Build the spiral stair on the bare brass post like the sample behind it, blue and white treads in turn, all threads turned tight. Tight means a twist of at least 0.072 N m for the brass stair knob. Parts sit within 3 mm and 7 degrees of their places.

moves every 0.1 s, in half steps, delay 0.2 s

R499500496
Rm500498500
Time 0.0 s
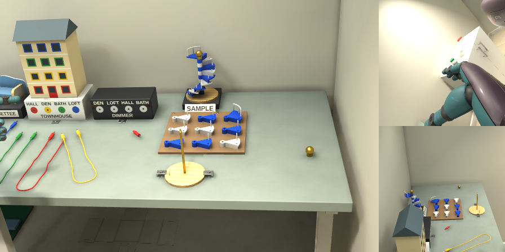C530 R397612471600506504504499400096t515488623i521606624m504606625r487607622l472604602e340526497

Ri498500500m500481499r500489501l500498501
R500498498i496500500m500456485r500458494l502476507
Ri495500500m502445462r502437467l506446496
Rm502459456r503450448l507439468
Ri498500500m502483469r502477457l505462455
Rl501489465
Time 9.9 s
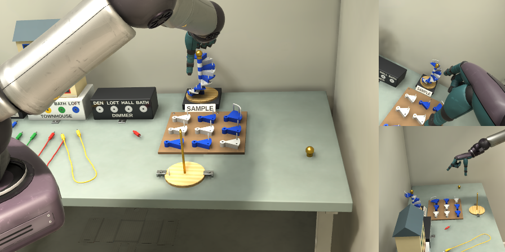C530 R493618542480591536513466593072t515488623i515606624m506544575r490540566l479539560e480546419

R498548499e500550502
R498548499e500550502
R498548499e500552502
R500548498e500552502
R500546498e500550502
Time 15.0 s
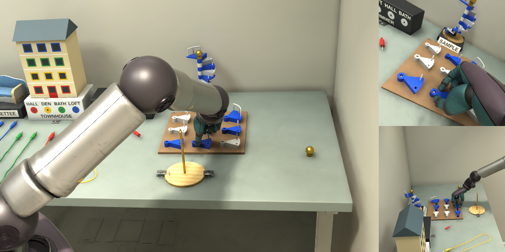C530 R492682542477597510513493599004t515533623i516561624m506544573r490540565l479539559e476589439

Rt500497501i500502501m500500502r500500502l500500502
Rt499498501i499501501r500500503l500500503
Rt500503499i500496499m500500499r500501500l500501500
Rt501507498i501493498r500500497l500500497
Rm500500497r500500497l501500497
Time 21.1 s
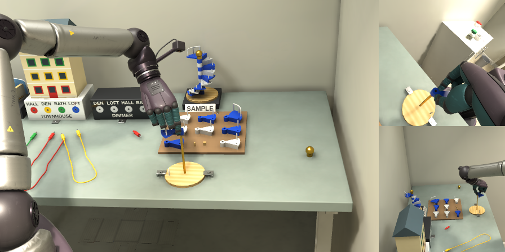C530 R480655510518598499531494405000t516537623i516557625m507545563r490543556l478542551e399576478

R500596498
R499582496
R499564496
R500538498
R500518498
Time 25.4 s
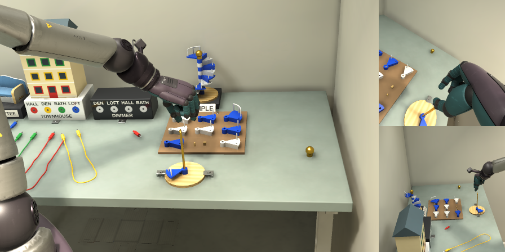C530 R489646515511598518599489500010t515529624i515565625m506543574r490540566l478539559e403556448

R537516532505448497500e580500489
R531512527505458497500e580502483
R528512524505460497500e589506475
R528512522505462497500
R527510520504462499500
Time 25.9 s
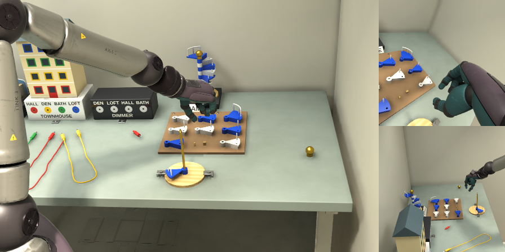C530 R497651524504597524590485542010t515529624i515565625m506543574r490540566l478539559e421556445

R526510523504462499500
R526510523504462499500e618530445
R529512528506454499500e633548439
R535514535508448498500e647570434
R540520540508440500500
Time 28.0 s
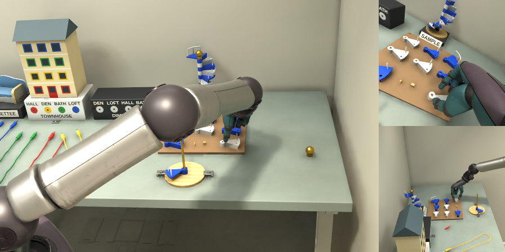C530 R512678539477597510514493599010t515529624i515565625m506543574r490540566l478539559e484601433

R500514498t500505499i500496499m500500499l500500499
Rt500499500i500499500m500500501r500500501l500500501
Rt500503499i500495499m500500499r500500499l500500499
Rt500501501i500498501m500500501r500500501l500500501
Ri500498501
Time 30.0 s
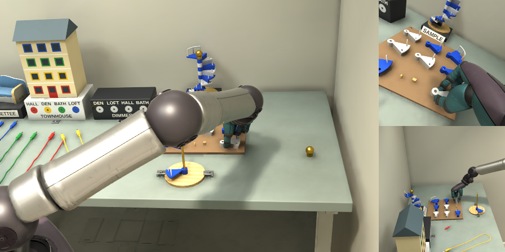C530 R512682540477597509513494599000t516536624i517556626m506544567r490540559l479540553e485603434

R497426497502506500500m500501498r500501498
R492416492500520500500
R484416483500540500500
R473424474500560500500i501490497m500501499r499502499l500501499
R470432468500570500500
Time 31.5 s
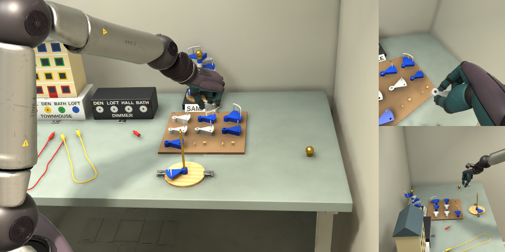C530 R498643526499597526597494525000t515536624i516555626m506545563r490543556l478542551e422555442

R451494450498576499500
R449498449498576499500t503509497
R447500449498574499500
R447500451496574501500
R452502454496568501500
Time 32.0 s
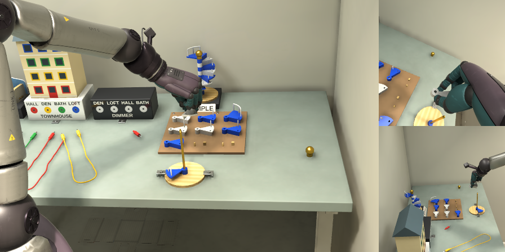C530 R488642516513597523595494470000t516536624i516555626m506545563r490543556l478542551e410554444

R460502462496556501500
R469502473498540500500
R482500484498524500500
hold
hold
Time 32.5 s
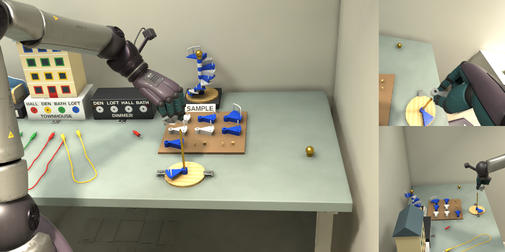C530 R481642508520597515577494436000t516535624i516555626m506545563r490543556l478542551e407555447

hold
hold
R501516496504502507500
R503532495508504515500t501510497i502491497
R505540495506504515500
R501536498
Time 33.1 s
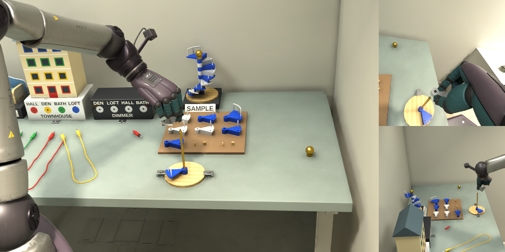C530 R480643508518597515575496434000t516535624i516555626m506545563r490543556l478542551e408556448

R500530498
R497532497
R499548496
R500568498502500500500
R500590498
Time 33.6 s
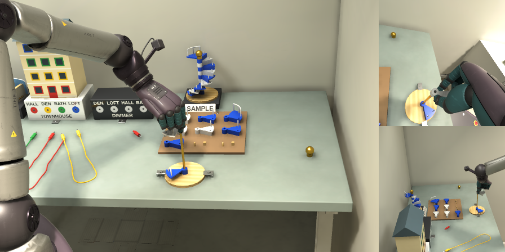C530 R481652508513598517574501433000t516536624i517555626m506545563r490543556l478542551e409557452

R500598498
R500590498
R500570498t501506498i500494497
R500544498t501504499i500495498m500499501r500500501l501499501
R499522496t501503499i500496499m500499503r500499502l501499502e509508512
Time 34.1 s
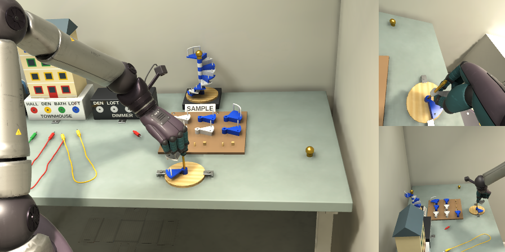C530 R481671508514598517574501433000t516536624i517555626m506545563r490543556l478542551e410563463

Rt501504499m500499503r500499503l501499503
R501500496m500499503r500499503
hold
hold
R500500498500496500500i501495498
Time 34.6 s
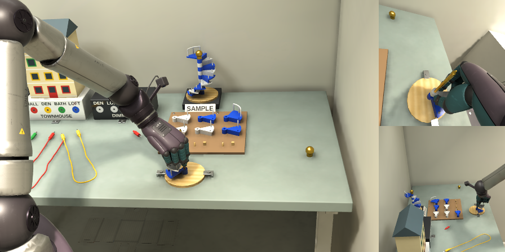C530 R481675508514598517574502433000t516535624i516556626m507544566r490542559l479541554e411564464

R499504496500492500500t501505498
R499508496500492500500t501506498
R499512496
R500516498
R500518498r500500499
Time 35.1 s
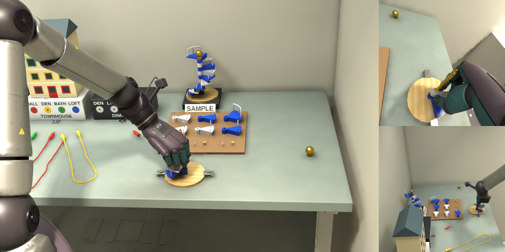C530 R481676508513598518577502436000t516535624i516555626m507544567r490542559l479541554e411564465

R500514498m500501499
Ri500494498
Rl500500499
hold
hold
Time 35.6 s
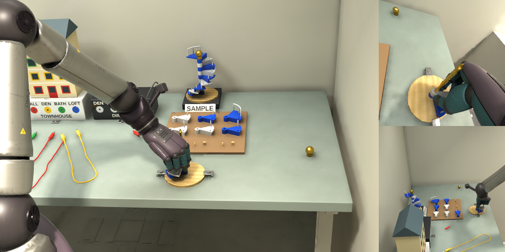C530 R481679508513598518577501436000t516535624i516555626m507545566r490542559l478541553e412566466

Rt500503499i500497499
Rt499500500i500499500l500500501
Rt500498500i500502500
Rt500497500i500503500
hold
hold
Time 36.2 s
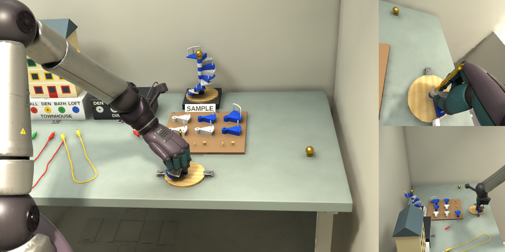C530 R481679508513598518577501436003t516533624i516557626m507545566r490542559l478541554e412566466

R499486496t500497500i499507500m500499503r500500502l501499502
R499464494m500499505l501499504
R498434490500492500500t499498500m500501504
R499410488500478500500m500501503r500500502l500499503
R503398485500460500500m500500502l500500502
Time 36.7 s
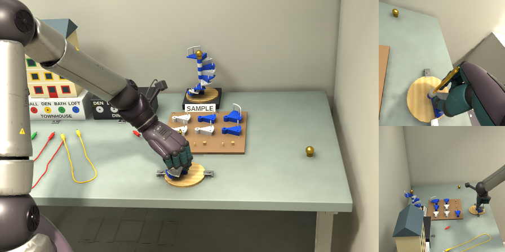C530 R480674507513598518578501437010t516529624i515564626m507544570r490542561l479540557e411563463

R506394484500442500500r500500502
R510396483500430500500m500500502r500500502l501500501
R513396485500426500500r500500502
R509410496501424498500m500500502r500500502
R503434514501424496500
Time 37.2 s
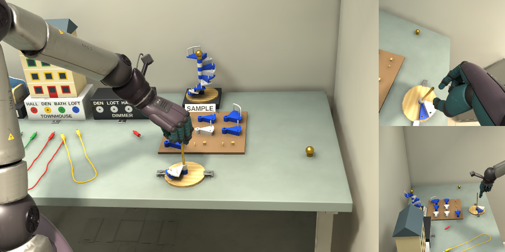C530 R482652505504598521596502474011t515529624i515565626m507544573r490541564l479539559e410552438

R495468538502424491500r500499501
R487498559502424489500r500499501
R481516575505424486500
R478526581507424486500
R480526579507428488500
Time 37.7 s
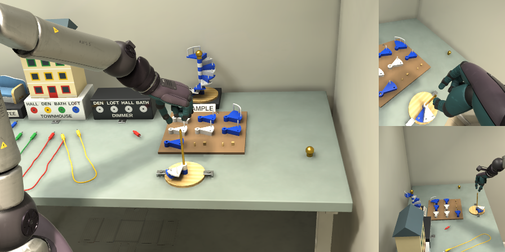C530 R480645513497597522595496530010t515529624i515565626m507544574r490540566l479539559e411551430

R484524570508436490500
R486522561508442492500e589516501
R485520559511444493500e607522491
R485520559511444495500e624532485
R486522561511444495500e645546478
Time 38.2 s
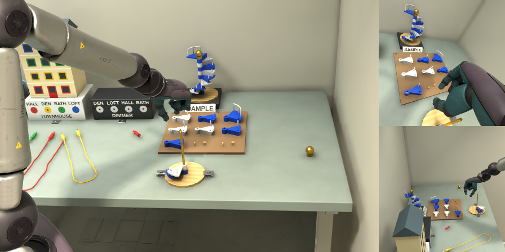C530 R476651529493597525570487571010t515529624i515565626m507544574r490540566l479539559e426554433

R485534565508438498500e670574480
R485550567506432501500e681602489
R490576554497438505500e661612511
R494596534489448507500e625608532
R495598515483464506500
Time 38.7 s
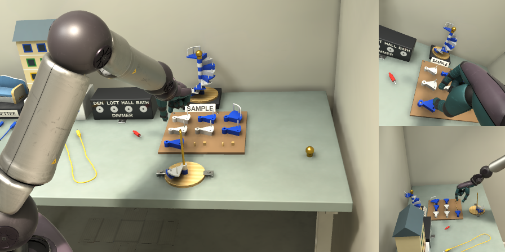C530 R473660543483596523531483594010t515529624i515565626m507544574r490540566l479539559e459569431

R496582507485474506500
R498548500490486502500
hold
R500504498
hold
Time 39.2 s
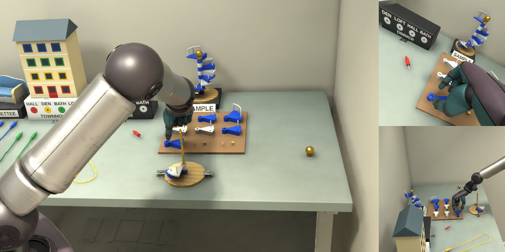C530 R472675545477597510513493599010t515529624i515565626m507544574r490540566l479539559e471582438

hold
R500514498
R500528498i500498499
R500538498t500504499i500494498m500500499
R500534498t500503500i500497500m499500500
R500522498t500503500i500498500
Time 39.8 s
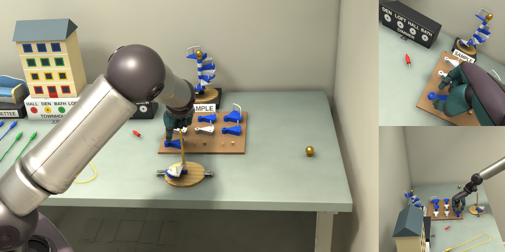C530 R472678545477597510513493599010t515529624i515564625m507544574r490540566l479539559e472584439

Rt501506499i501495499m500500497r500500497l500500498
Rt500499500i500499500m500499500r500500501l500500501
Rt500503499i500496499m500500499r500500499l500500499
Rt500505499i500495499m500500497r500500497l500500497
Rt501505499i501495499m500500497r500500497l501500497
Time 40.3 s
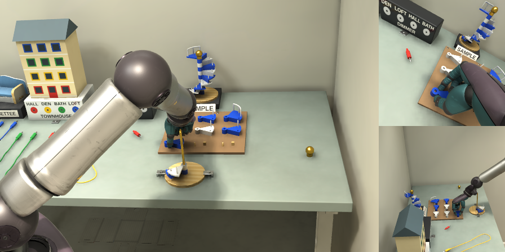C530 R472682545477597510513493599003t515534623i516559625m506543573r490540565l479539559e473586439

Rt500501500i500499500m500500497r500500497l501501497
Rt500501500i500499500m500500497r500501498
Ri500498500
Rl500500499
Rt500503499i501497499
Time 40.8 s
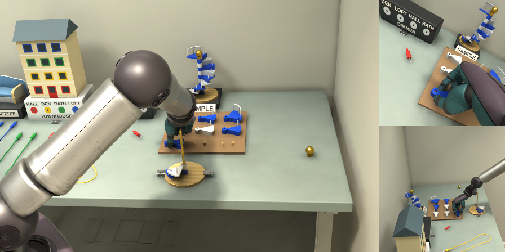C530 R472682545477597510513493599001t516535624i516558625m506544568r490541561l479540555e473586440

Rt500504499i501496499r500501499
Rm500500499
R500496498l500501499
R500482498r499500499
R500464498t500504499
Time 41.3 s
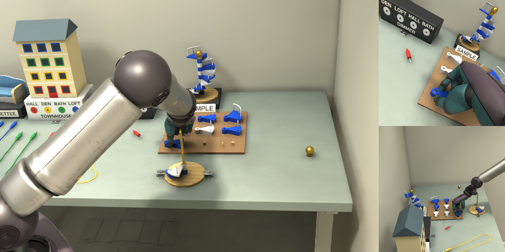C530 R472682545477597510513493599000t516535623i516557625m506544567r490542560l479540554e473586439

R499440496500502500500
R499422494500508500500
R502410483500526500500
R504408472500548500500t500503500i500497499
R505414462500564500500
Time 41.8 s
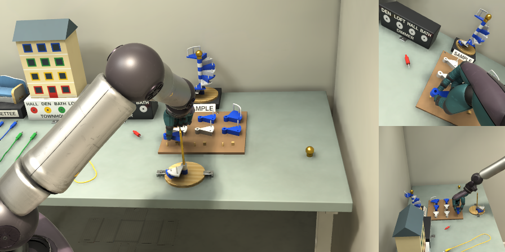C530 R473672545478597511516493599000t515536623i517557625m506544567r490542559l478541553e467577437

R505418460500570500500r500500501l500499501
R507420459500572500500t501505499i501496499
R507420459500572500500t501506498i501495498r500500499l501500500e334436511
R508426455500572500500t501507498i501494498m500501498r500501498l501501498e353454503
R509434451500570500500t501508497i501492497r500501497e377470495
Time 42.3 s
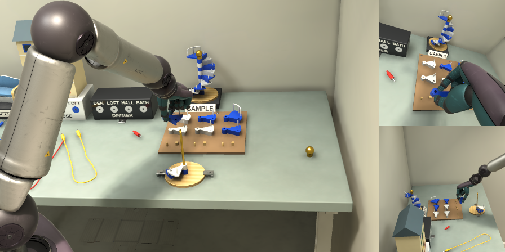C530 R474654538484597519559493580000t515536624i516557625m506544567r490542560l478540554e434557437

R513450443500572500500m500500497l500501498e399480491
R515464435500572498500t501508497i501491497m500500498r500501498e421488488
R519480425500574498500
R520490419500574498500
R521498417498572499500
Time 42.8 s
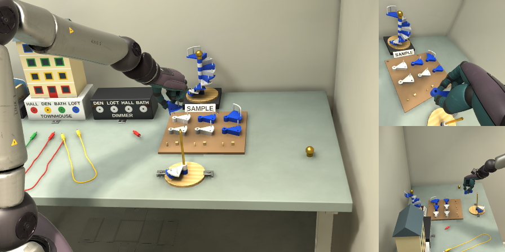C530 R477642527496597526592494539000t515536624i516556625m506545564r490543557l478542551e412552434

R520502419498570499500
R516502430498560499500
R512502446498546499500
R508502465498528499500
Rt501507498i501494498m500500499
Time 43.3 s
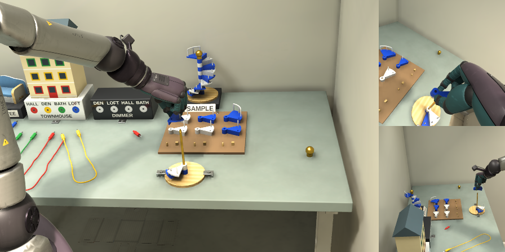C530 R481642510509596525599493489000t515536624i516556625m506545563r490543556l478542551e408551432

Rt501504499i500497499m500501500
R500500498498500500500t501503499i500498499m500500502r500499501l501499501
R500498498i500497499m500499503r500499502l501499502
Rm500499503r500499503
Rm500499502l500500502
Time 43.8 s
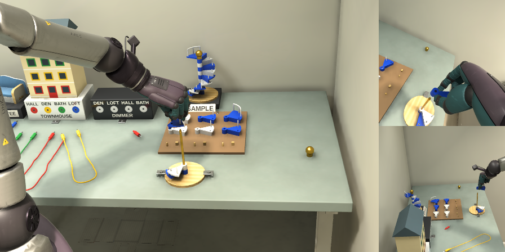C530 R482642507512597523598493481000t516536624i516557625m506545564r490542557l478541552e408551432

R499500496
R500514498496502501500
R498528499492504502500
R498536500492504502500
R500532500
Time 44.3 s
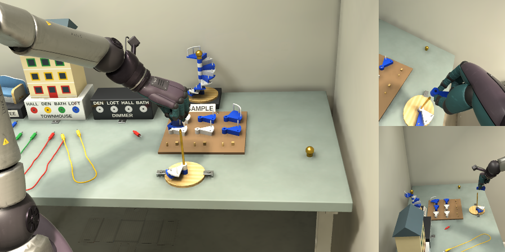C530 R482644507511597521598493480000t516536624i516557625m507544567r490542560l478541554e409552434

R500528498
R499528496
R499538496
R500554498
R500574498
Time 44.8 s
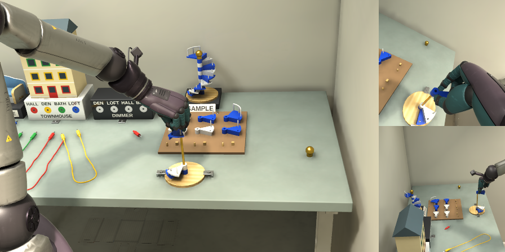C530 R482651508511598518598493479000t516536624i516557625m507544567r490542560l478541554e409553440

R500586498
R500582498
R500566498
R499542496
R499522496
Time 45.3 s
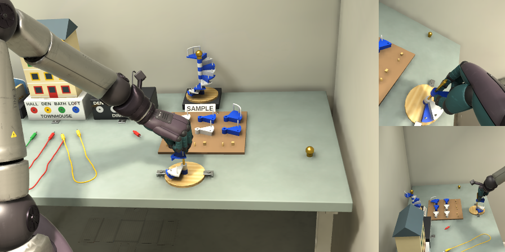C530 R482668508511598518598493479000t516536624i516557625m507544567r490542560l478541554e410558452

hold
hold
hold
R501502498500494500500
R501504496500490500500
